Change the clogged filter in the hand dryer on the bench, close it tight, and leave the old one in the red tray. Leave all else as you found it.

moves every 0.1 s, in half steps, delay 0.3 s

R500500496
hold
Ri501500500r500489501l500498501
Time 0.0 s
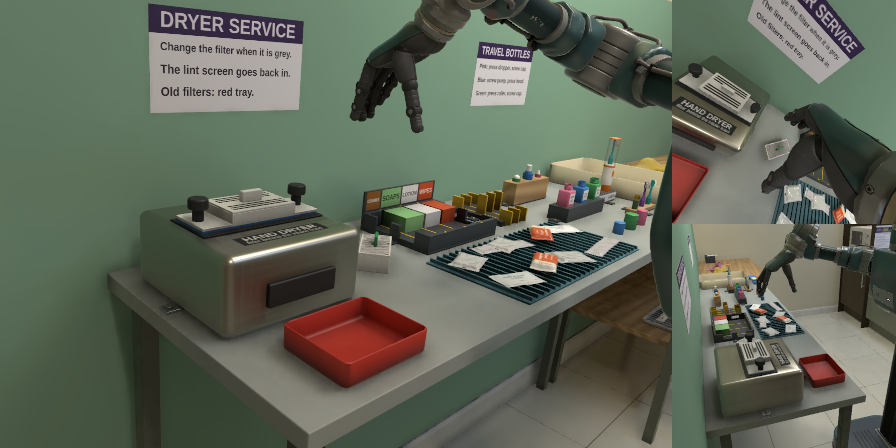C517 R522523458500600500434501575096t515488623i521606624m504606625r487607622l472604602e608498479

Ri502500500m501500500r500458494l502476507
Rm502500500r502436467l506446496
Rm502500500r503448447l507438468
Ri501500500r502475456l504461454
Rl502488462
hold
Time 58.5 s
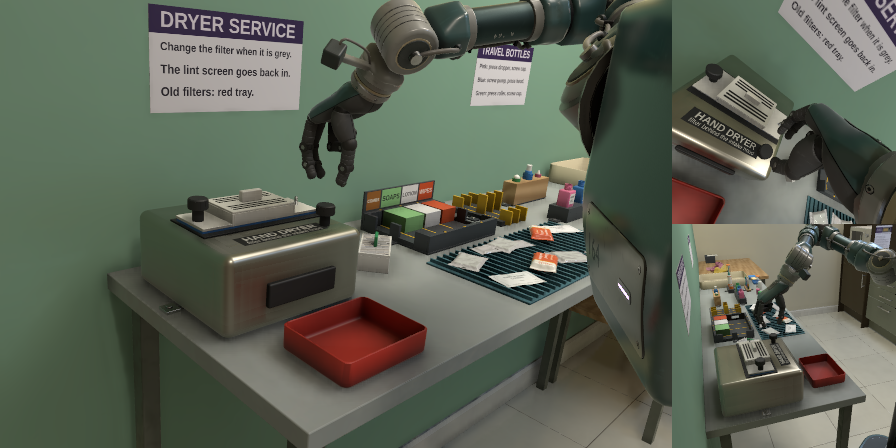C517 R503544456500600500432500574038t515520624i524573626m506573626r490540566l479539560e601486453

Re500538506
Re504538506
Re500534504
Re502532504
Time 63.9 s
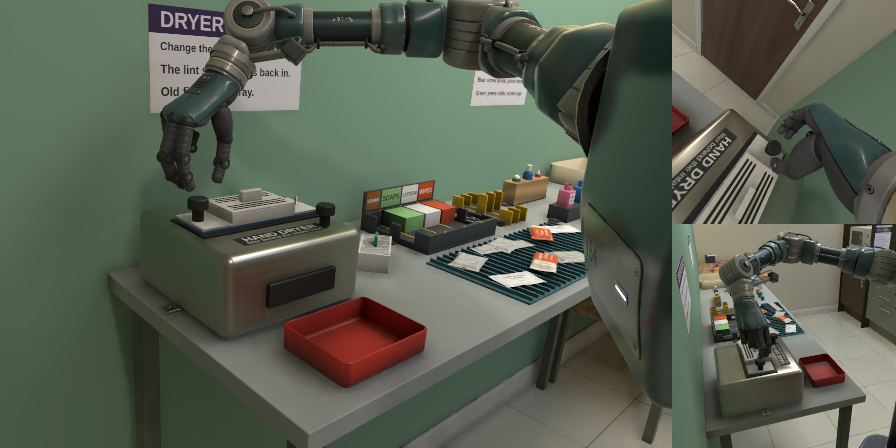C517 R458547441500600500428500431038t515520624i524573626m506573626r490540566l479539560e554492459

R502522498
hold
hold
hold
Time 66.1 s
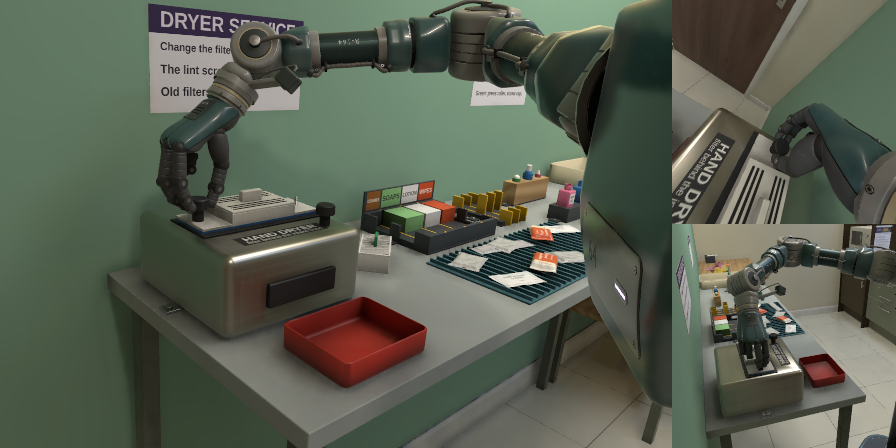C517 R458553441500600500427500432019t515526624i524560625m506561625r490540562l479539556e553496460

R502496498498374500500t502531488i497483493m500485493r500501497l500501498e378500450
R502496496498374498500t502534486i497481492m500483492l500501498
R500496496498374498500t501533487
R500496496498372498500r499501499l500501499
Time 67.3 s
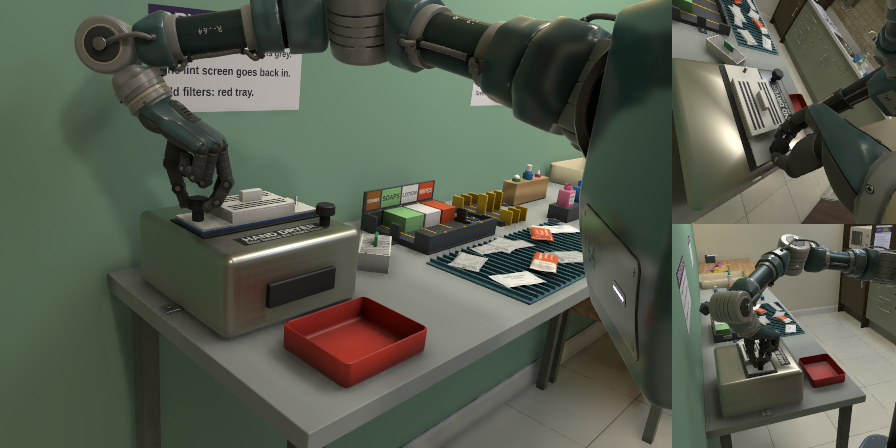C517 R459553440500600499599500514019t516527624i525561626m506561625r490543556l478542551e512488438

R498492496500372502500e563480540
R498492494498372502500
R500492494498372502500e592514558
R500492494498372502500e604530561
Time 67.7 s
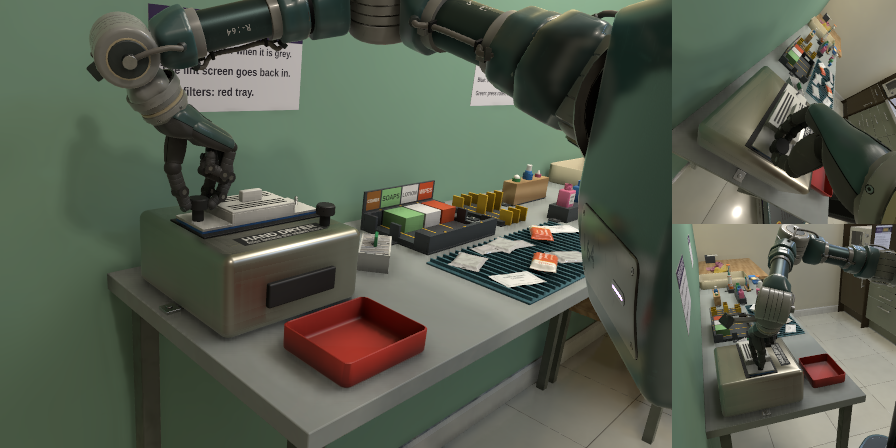C517 R459553441501600500553500585019t516527624i525561626m506561626r490543556l478542551e522482443

R499492492498372502500e616552562
R499492492500372502500e616560553
R499492492500378502500e605550537
R499492492498386502500e590538524
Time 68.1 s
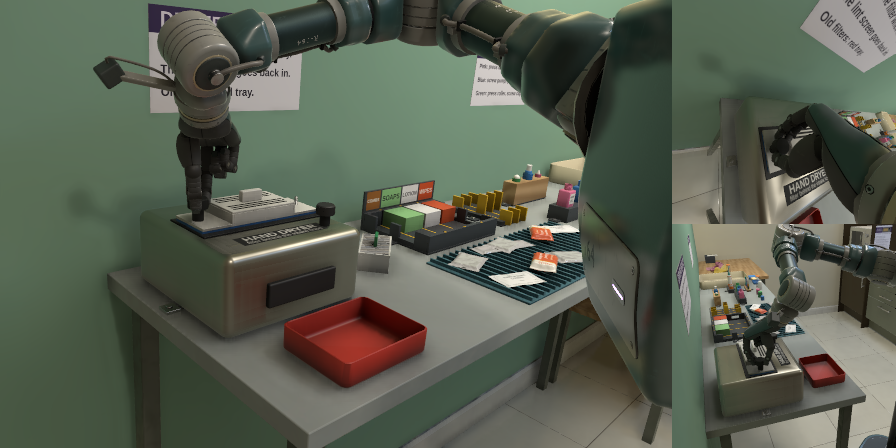C517 R458554441502600499468501595019t515527624i525561625m506561626r490543556l478542551e541487455

R500492494498410504500e565524514
R500492494498450504500e537516508
hold
R500492496
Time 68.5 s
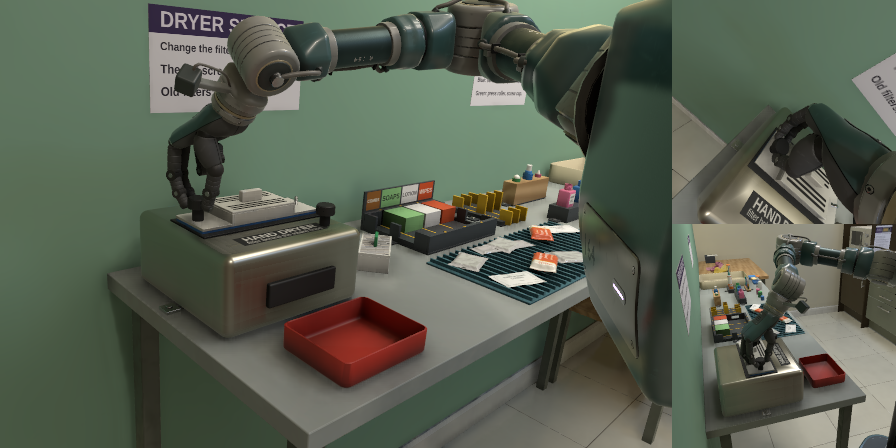C517 R458554441502600500409502542019t515527624i525560625m506561626r490543556l478542551e558495461

hold
R502492496t502527491i497486495m499485493
R502492496500502502500t501511498i499494499m500494498
R502492496500504502500t500499500i500501500m500501500
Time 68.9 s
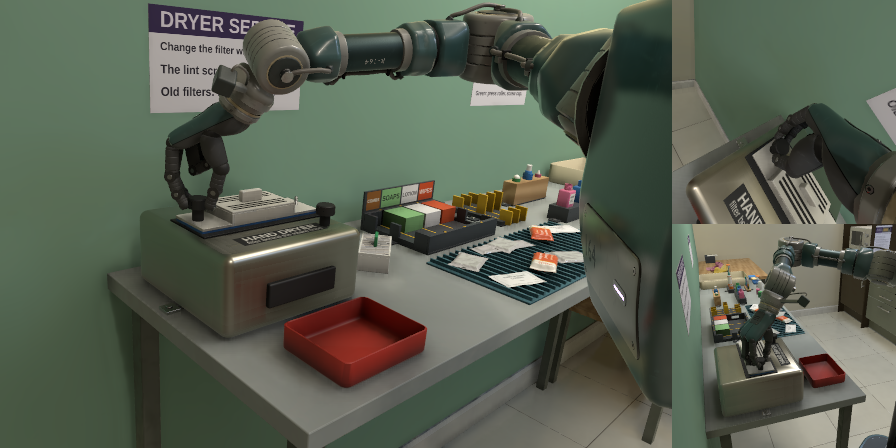C517 R458553441500600500405500530019t514527624i525560625m506561626r490543556l478542551e559496461

Rt500499500
Rt500499499i500502499m500502499
Rt500499499i500502499m500502499
R502500498500506498500t500496500i500506500m500505500r500500501l500500501
R502502498500538498500t501493500i499511500m500511499r500500503l500498504e476508498
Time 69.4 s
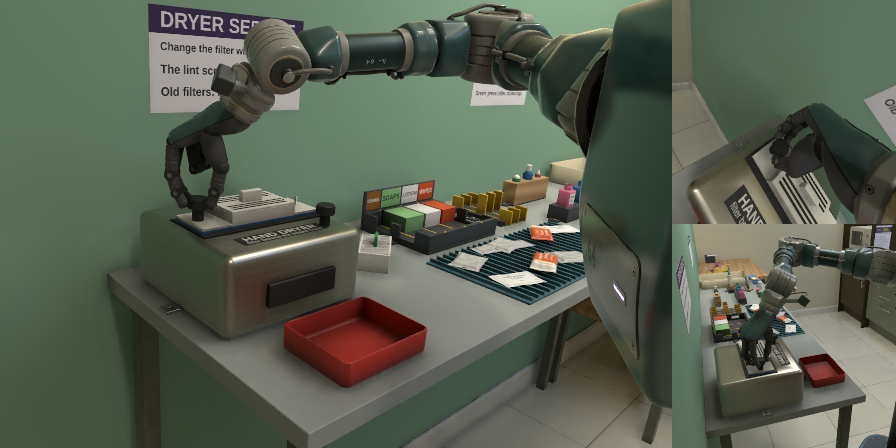C517 R458553441499600500405499532023t514524624i525561626m506564626r490543556l478542551e560496461

R502502498500578500500t501496501m500508500r500499503l500499503
R502502498502608502500t501499500i499506500r500498507l500499504
R502500498502620502500t500502500r500499504
R502500498502624500500m500499500r500500504l501498504
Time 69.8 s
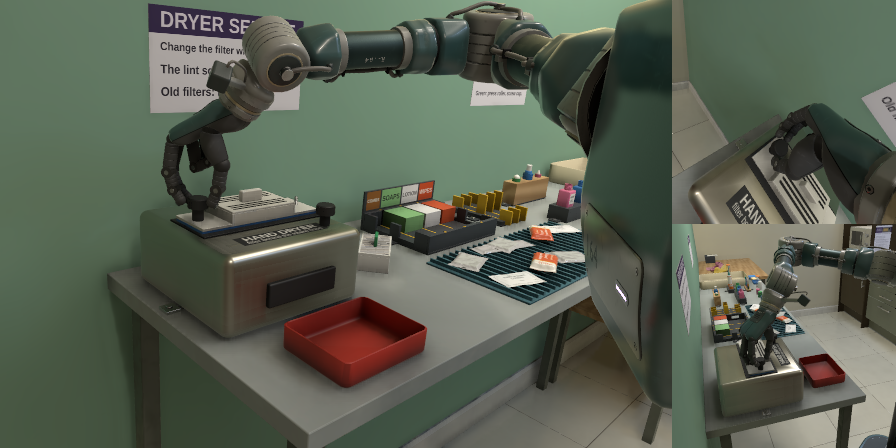C517 R458553441501600499416501554038t515519624i524571625m506573625r490542558l478541554e555496460

R504500498502626500500r500500502l501498503e391480455
R504500498502628500500r500500502l501499503
R504502498502628498500r500500502e406476444
R504502496502626498500r500499502e414472440
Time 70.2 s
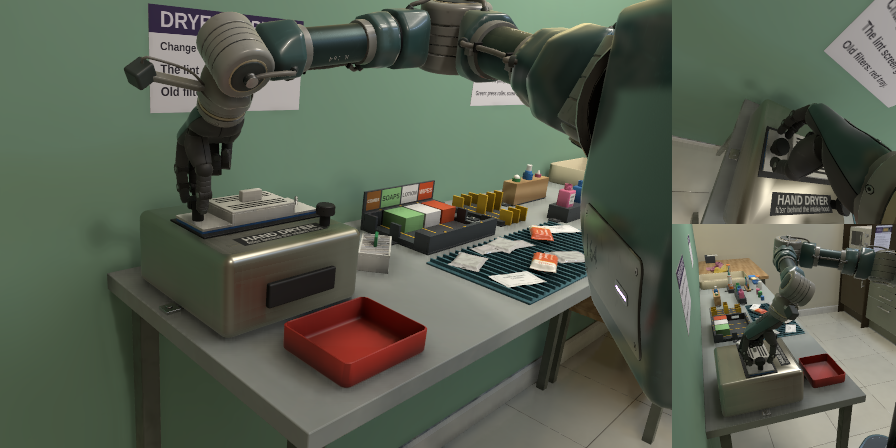C517 R458553441500600499485501599037t515521624i524573625m506573625r490541564l479539558e535492454

R504498498502626498500l500500501e426478443
R504498498502626498500e441496452
R504498498502626500500e451510463
R502498496502626500500
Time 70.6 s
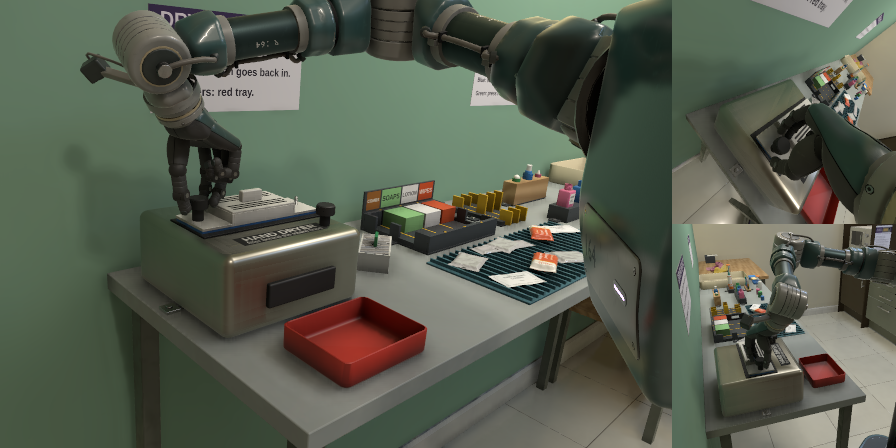C517 R458553440500600500567500574037t515521624i524573625m506573625r490540566l479539559e518488443

R502500496502626500500e477524485
R502500498502626500500
R502500498502624502500
R504500498502624502500
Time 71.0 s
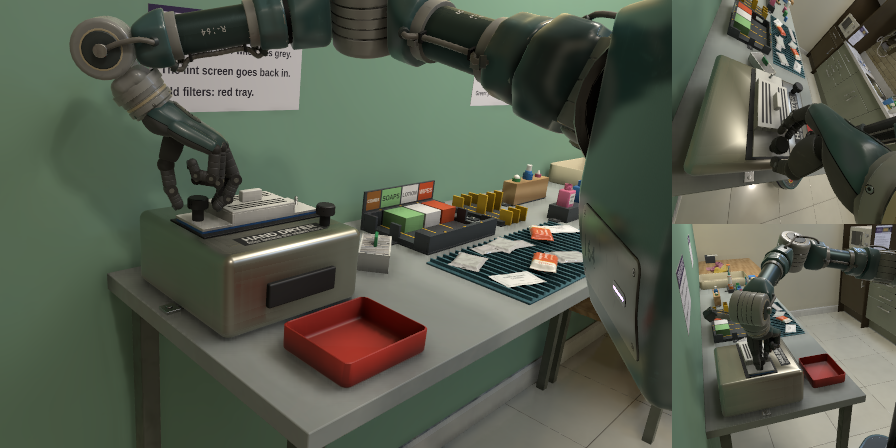C517 R458553440500600500600500507037t515521624i524573625m506573625r490540566l479539560e511491437

R504500498502626502500
R502498496502626502500
R502498496502626502500
R502496496502626502500
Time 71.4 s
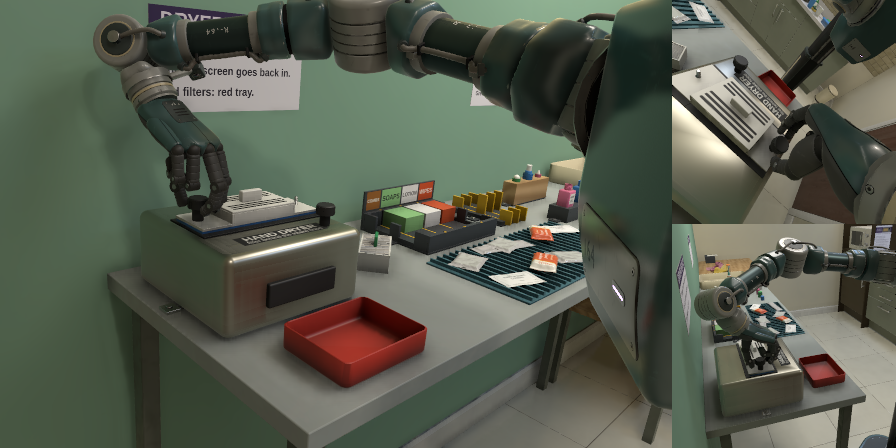C517 R458553440500600500569500428037t515521624i524573625m506573625r490540566l479539560e518494444

R502496496502626502500
R502498496502622504500e613492541
R502498496502616504500
R502498496502594504500
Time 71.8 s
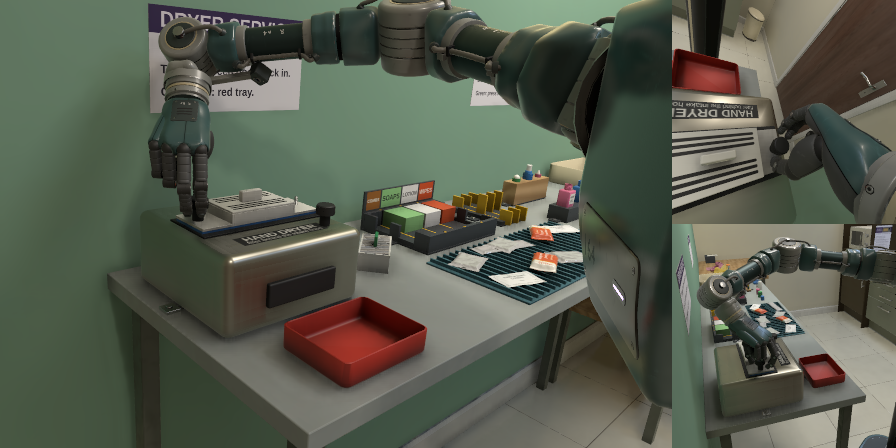C517 R458553441501600500488500401037t515521624i524573625m506573625r490540566l479539560e538494455

R502496494502554504500
hold
R500498496500502502500
hold
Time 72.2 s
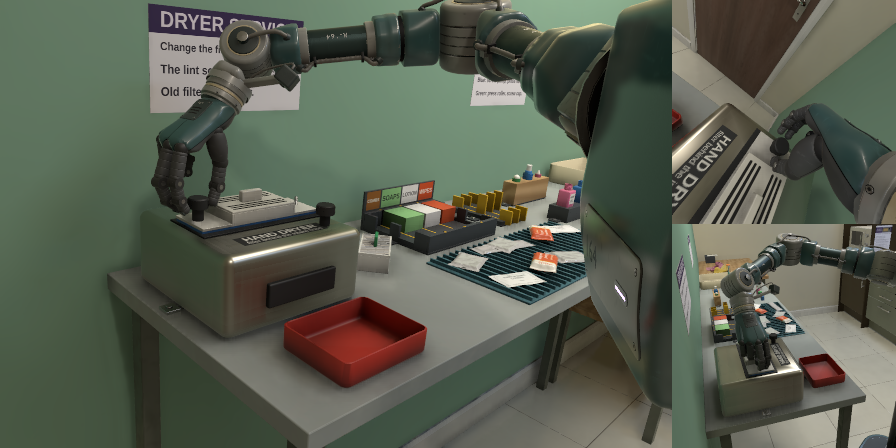C517 R458553441501600500425500434037t515521624i524573625m506573625r490540566l479539560e554493460

Rt500501500i500499500m500498500
Rt500504500i500496500m500495500
Rm500495500
Rt500504500i500496500m500495500
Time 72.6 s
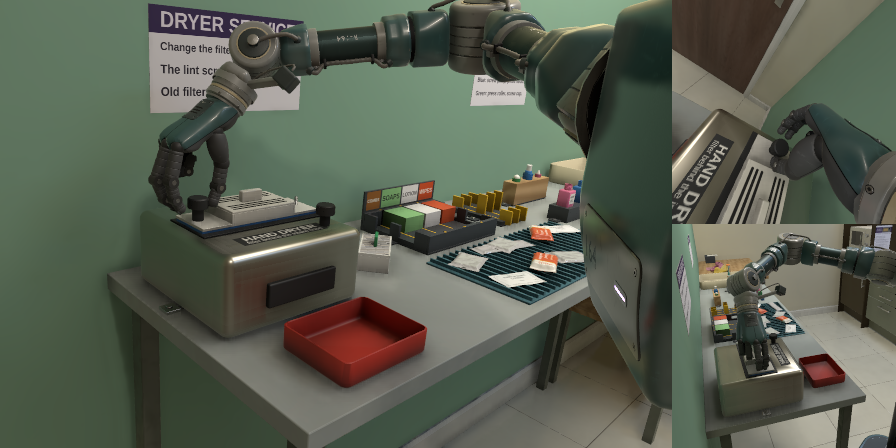C517 R457553441500600500423499436037t515521624i524573625m506573625r490540566l479539560e554493460

Rt500499500i500496500m500495500
Ri500496500m500495500
R502500496i500496500m500495500
Ri500496500m500495500
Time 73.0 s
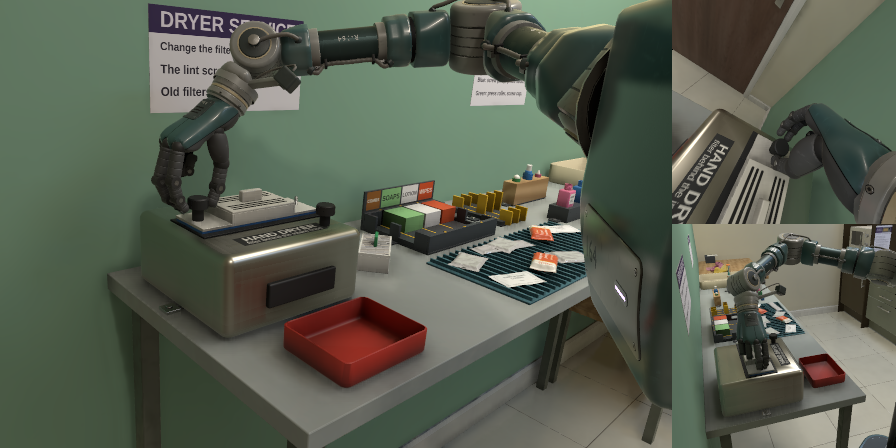C517 R457553441500600500423499436029t515523624i524568625m506567625r490540566l479539560e555493460

Ri500496500m500495500
Ri500496500m500494500
Ri500495500m500500499
Ri500495500
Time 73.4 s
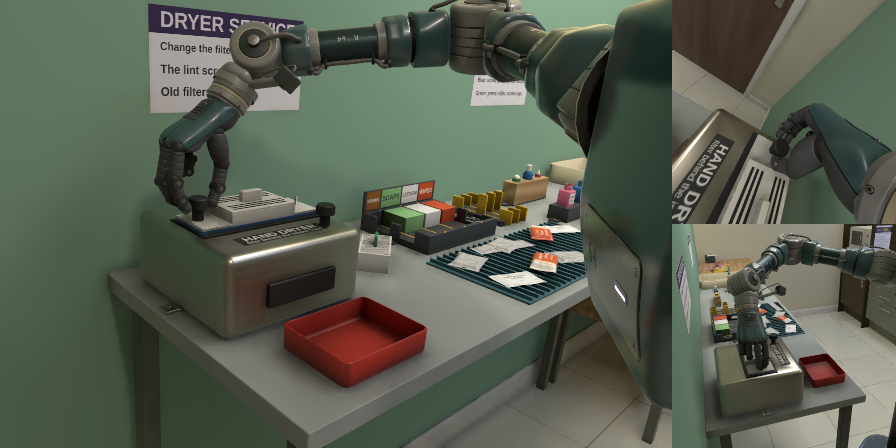C517 R457553440500600500423499436025t515522624i524564625m506561626r490540566l479539560e554493460

Ri500495500
Rt501508499i499498499m500494499r500500499l500500499
Rt501514497i498495497m500491497r500500497l501500497
Rt502521495i498491496m500488496
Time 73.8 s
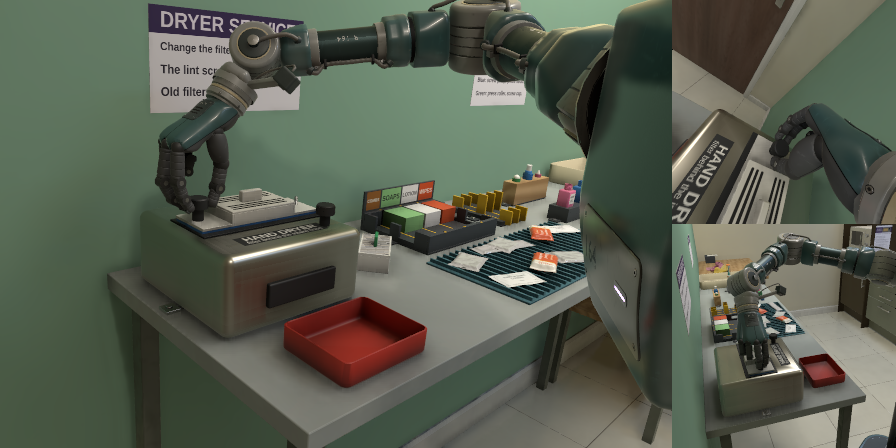C517 R457553440499600500423499436024t515521624i524560626m506561625r490540566l479539560e554493460

R502498498500498500500t501517496i498492497m500490496r500500497
R502498498500464498500r500500497l501500497e474518498
R504498498500422498500t501517496r500500497
R504498500500390498500t501517496i499490497m499489495r500500497
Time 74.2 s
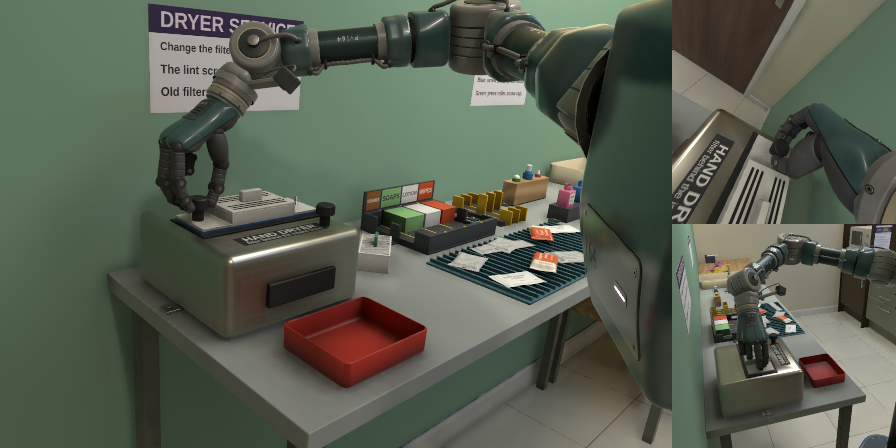C517 R457553440499600500424499435020t515524624i524559625m507560626r490540563l479539557e554493460

R504498498498378500500t501518495m499488494r500500497l500500498
R502498498498374498500t500518495i498489496l500500498
R502498500498372498500t499518495r500501497l500501498
R502496500498372498500
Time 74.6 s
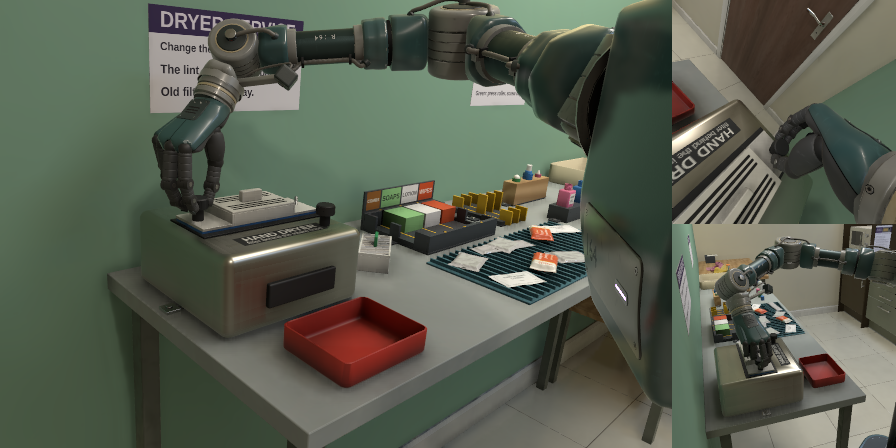C517 R458553440500600501468500405020t516525624i524560626m507560626r491540560l480539554e539496456

R502496500498372498500
R500496500498372498500t498517495r499501499l500501499e422486437
R500496500500372498500e442466444
R500494500500372500500
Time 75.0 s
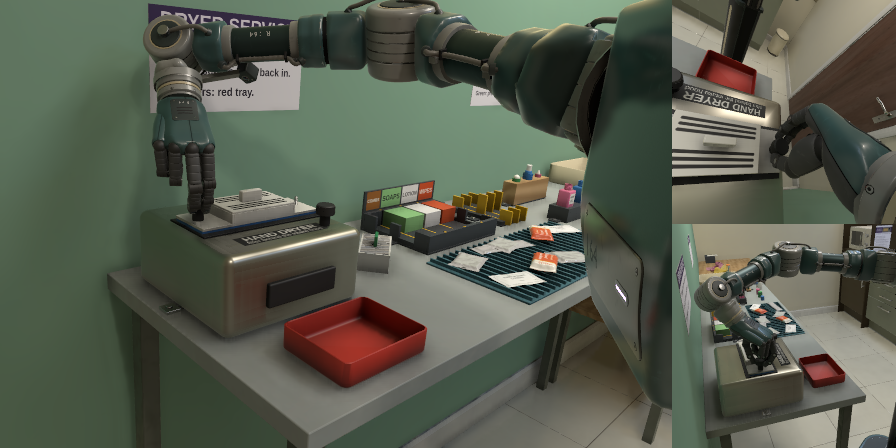C517 R458553440500600499553500415020t517525624i524561626m507560626r491541557l479540552e518497445

R498494498500372500500t498516496m499487494r500501499l500501499e486460477
R498494498498372500500
R498494498500372500500
R498494498500372500500
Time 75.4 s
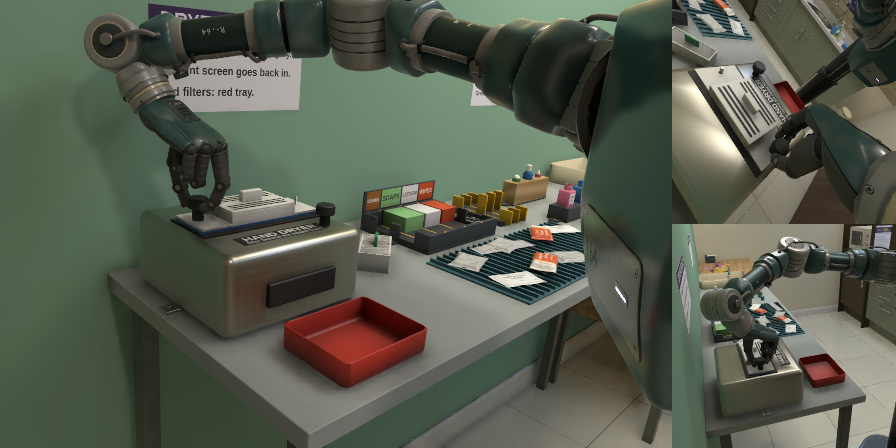C517 R459553440500600499599500486020t516526624i524561626m507560626r490541557l479541551e512490438

R496492496500372500500e546464525
R496492494498372502500e561478538
R498492494498370502500
R497494492498370502500
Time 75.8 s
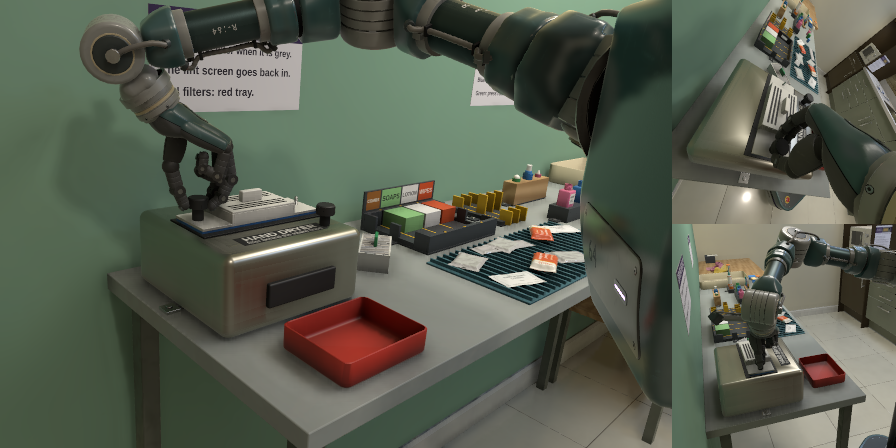C517 R459553441501600500574500567020t516525624i524561625m507560626r490542556l478542551e518483441

R497492492500372502500t498517495i499490496m499486493r500501500e600526560
R497492490500372502500e610548561
R499492490500372502500e616560555
R499492490500376500500
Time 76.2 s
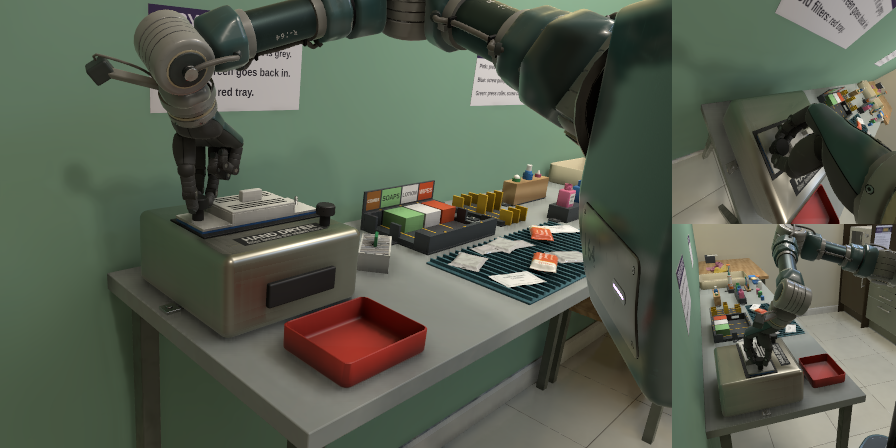C517 R459553441501600500495500600020t515525624i524561625m507561626r490542556l478542551e534484451

R501492490498384500500t500517495i498491497m498485493
R501492492498402502500
R501492492498440504500
R502492494
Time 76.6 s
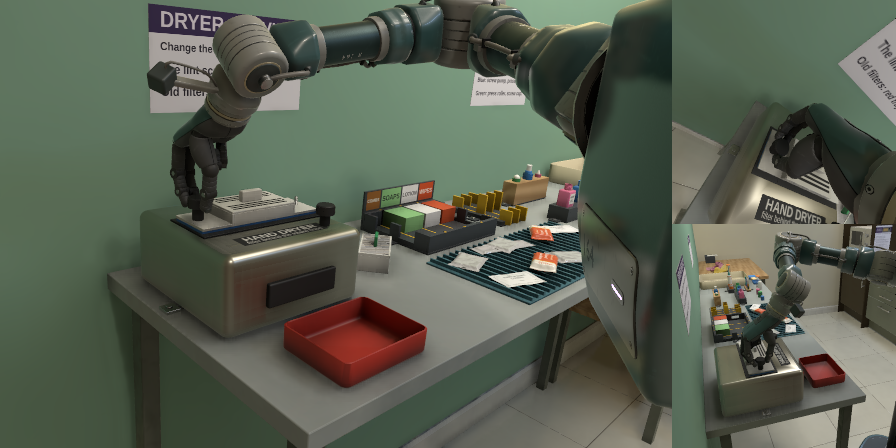C517 R458554441502600500416501554020t514526624i525560625m507561626r490543556l478542551e554494460

hold
hold
Rt501511498i499495499m500490496
R502492494500504500500t500503499i500499499m500498499
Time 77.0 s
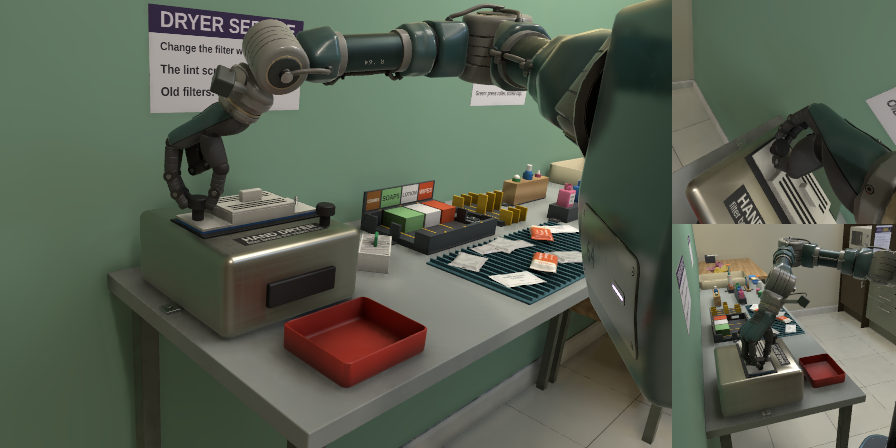C517 R458554441500600500405500530020t514525624i524560625m505560626r490543556l478542551e559497461

Rt500499500i500501500m500501500
Rt500499500i500501500m500501500
Rt500498500i500502500m500501499
R502496496500506502500t500497500i500502500m500501499
